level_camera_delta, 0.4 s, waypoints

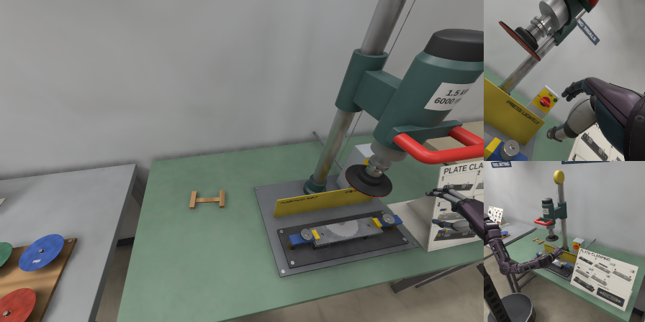R 514 446 287, -13 71 69, -12 -71 70, 62, tips 12 2 104, 20 76 105, 5 76 105, -8 34 56, -18 32 50. Base. Camera 669, 0 69 73, 100 0 0

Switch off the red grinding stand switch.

done
